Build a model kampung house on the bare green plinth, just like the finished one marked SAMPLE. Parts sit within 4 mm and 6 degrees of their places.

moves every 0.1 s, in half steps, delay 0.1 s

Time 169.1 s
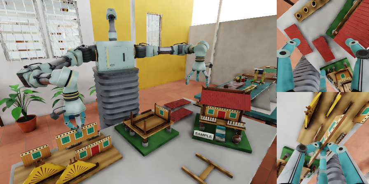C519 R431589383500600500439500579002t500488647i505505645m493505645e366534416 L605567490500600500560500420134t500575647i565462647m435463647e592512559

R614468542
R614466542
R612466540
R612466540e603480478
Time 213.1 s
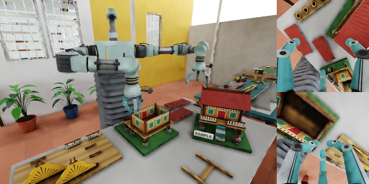C519 R490582411504600501428503431026t500478647i518511646m482511647e418516406 L605567490500600500560500420134t500575647i565462647m435463647e592512560

R435526508500456500500
R432528510500456500500
R434526510498456500500
R435526508498456502500
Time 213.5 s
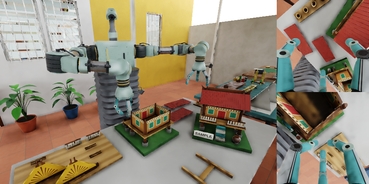C519 R479586412503600501450503414029t500477647i519511647m481511647e408517405 L605567490500600500560500420134t500575647i565462647m435463647e592512559

R435526508498456502500
R435528508500456500500
R435528508500456500500
R435526508500456500500
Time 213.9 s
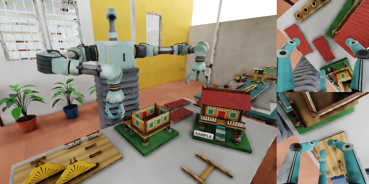C519 R467591414502600501476501403029t500477647i519511647m481511647e398517405 L605567490500600500560500420134t500575647i565462647m435463647e592512560

R433526508498456502500
R435526508498458502500e446512510
R435526508498458500500e448512512
R435526508500456500500
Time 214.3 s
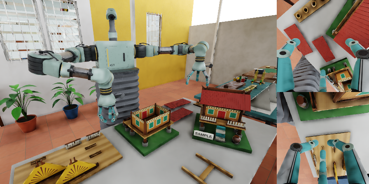C519 R455597415501600500504500400029t500477647i519511647m481511647e387518407 L605567490500600500560500420134t500575647i565462647m435463647e592512559

R433528508500456502500
R435528508500456502500
R437526509500456502500
R435528508500456500500
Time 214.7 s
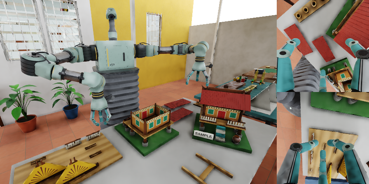C519 R444602416501600500532500405029t500477647i519511647m481511647e377519409 L605567490500600500560500420134t500575647i565462647m435463647e592512559

R439528509500460500500
R443532507500464500500
R459534505500474502500
R477532503500484500500
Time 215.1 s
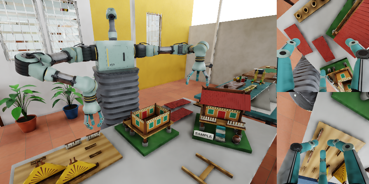C519 R433608418500600500556500417029t500477647i519511647m481511647e369519412 L605567490500600500560500420134t500575647i565462647m435463647e592512559

R492524501
R496514500
R498506502
hold
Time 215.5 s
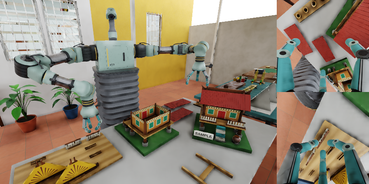C519 R430613418500600501561500421029t500477647i519511647m481511647e367521413 L605567490500600500560500420134t500575647i565462647m435463647e592512559

hold
hold
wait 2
R500498500
hold
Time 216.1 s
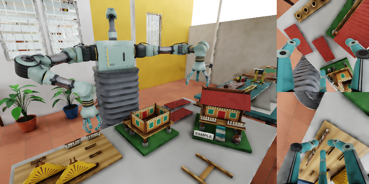C519 R430613418500600500561500421029t500477647i519511647m481511647e367522413 L605567490500600500560500420134t500575647i565462647m435463647e592512559

hold
hold
R500514500498500500500
R500530500t500504500i496498500m504498500
R500542500t500505500m505497500
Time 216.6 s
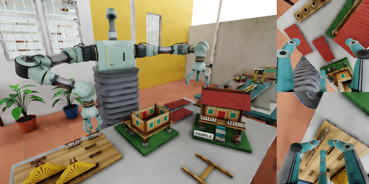C519 R430615418500600500561500421029t500477647i519511647m481511647e368522413 L605567490500600500560500420134t500575647i565462647m435463647e592512559

R500540500t500505500i496497500m505497500
R500528500t500505500i495497500m505497500
R498512502t500505500m505497500
Rt500505500i495497500m505497500
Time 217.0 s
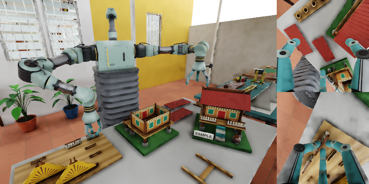C519 R431622417500600500561500421015t500484647i514508647m487508647e370527413 L605567490500600500560500420134t500575647i565462647m435463647e592512559

Rt500505500i495497500m505497500
Rt500500499i495497500m501499499
Rt500499499i494497499
Ri494496499
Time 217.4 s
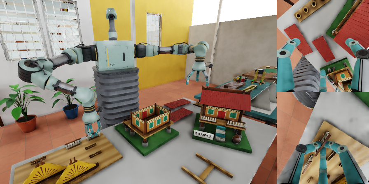C519 R430622418500600500561500421008t500486647i509506648m490506647e370527413 L605567490500600500560500420134t500575647i565462647m435463647e592512559

Rt500504499i497498498m504497498
Rt500510496i494495495m510494495
R498496502t500513494i490493492m514492492
R498482502t500512494i490492492m512492493
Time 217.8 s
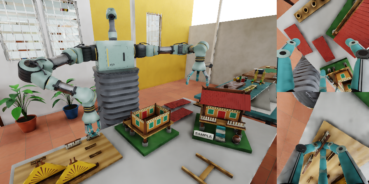C519 R430622418500600500561500421003t500487646i506505646m493505645e370527413 L605567490500600500560500420134t500575647i565462647m435463647e592512559

R500464502m510492494
R507442505i490492493m511492493
R519428512
R545432526
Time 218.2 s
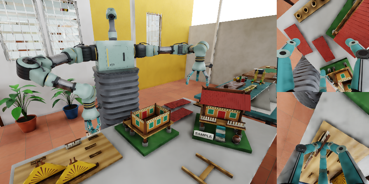C519 R431615418500600500561499421002t500487646i506504646m494505645e369524413 L605567490500600500560500420134t500575647i565462647m435463647e592512559

R572446539
R595462550
R608470555i491492494
R612476560
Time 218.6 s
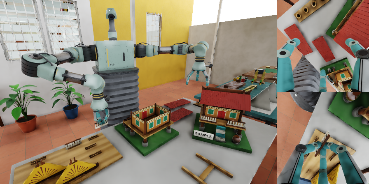C519 R445605425500600499561499421002t500487646i506504646m494505645e379520409 L605567490500600500560500420134t500575647i565462647m435463647e592512559

R612476560
R610476559
R610476559m511491492
R612476560
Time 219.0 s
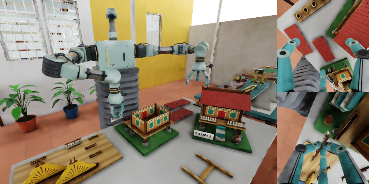C519 R466601436500600500561500421002t500487646i506504646m494505645e404520405 L605567490500600500560500420134t500575647i565462647m435463647e592512559

R612476560
R612474560
R610476559
R608476557i492491494m510490492
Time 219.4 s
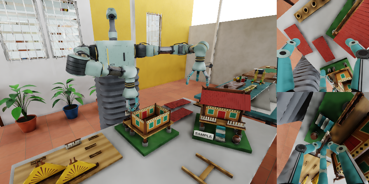C519 R488597447500600500561500421002t500487646i506504646m495504645e428520408 L605567490500600500560500420134t500575647i565462647m435463647e592512559

R604478557500502498500e607504547
R591484549
R570494541
R544508523
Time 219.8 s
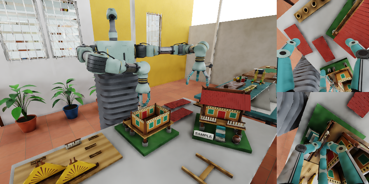C519 R507594456500600500561500420002t500487646i507504646m495504645e448520417 L605567490500600500560500420134t500575647i565462647m435463647e592512559

R521520513
R505522505
R500514500
hold
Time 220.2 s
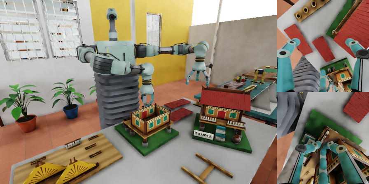C519 R511597459500600500561500420002t500487646i507504646m495504645e454522420 L605567490500600500560500420134t500575647i565462647m435463647e592512559

R498500502500500500500
Ri493492495m510489492
hold
R496498502
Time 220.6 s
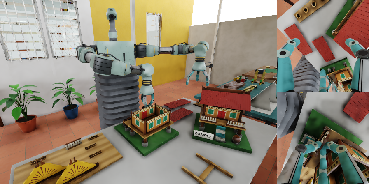C519 R511598459500600500560500420002t500487646i507504646m495504645e454523420 L605567490500600500560500420134t500575647i565462647m435463647e592512559

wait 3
R496498502
hold
hold
R496502500504502500500
R496506498506504501500i494492495m510489491
R496514498506504501500
